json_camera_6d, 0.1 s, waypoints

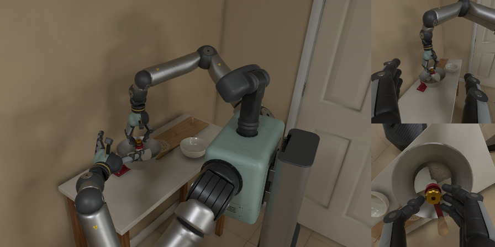R -209 73 1467, -6 87 48, -94 12 -32, 36, tips 0 -27 144, 23 26 146, 0 27 147, -23 21 145. L -226 78 1128, 18 -42 89, 95 31 -5, 126, tips 0 76 145, 23 -74 147, 0 -74 147, -23 -74 147. Base. Camera 1010, 4 -87 -49
{"right": {"position": [-0.209, 0.073, 1.467], "rotation": [0.340, 0.472, -0.814, -0.939, 0.117, -0.324], "gripper": 0.036, "thumb": [0.000, -0.027, 0.144], "index": [0.023, 0.026, 0.146], "middle": [0.000, 0.027, 0.147], "ring": [-0.023, 0.021, 0.145]}, "left": {"position": [-0.226, 0.078, 1.128], "rotation": [0.258, -0.854, -0.451, 0.949, 0.311, -0.045], "gripper": 0.126, "thumb": [0.000, 0.076, 0.145], "index": [0.023, -0.074, 0.147], "middle": [0.000, -0.074, 0.147], "ring": [-0.023, -0.074, 0.147]}, "base": [0.000, 0.000, 0.000]}

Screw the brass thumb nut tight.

{"right": {"position": [-0.209, 0.074, 1.461], "rotation": [0.946, 0.190, -0.261, -0.320, 0.451, -0.833], "gripper": 0.040, "thumb": [0.000, -0.030, 0.144], "index": [0.023, 0.028, 0.146], "middle": [0.000, 0.028, 0.146], "ring": [-0.023, 0.028, 0.146]}, "left": {"position": [-0.226, 0.078, 1.129], "rotation": [0.260, -0.854, -0.450, 0.949, 0.312, -0.045], "gripper": 0.126, "thumb": [0.000, 0.076, 0.145], "index": [0.023, -0.074, 0.147], "middle": [0.000, -0.074, 0.147], "ring": [-0.023, -0.074, 0.147]}, "base": [0.000, 0.000, 0.000]}
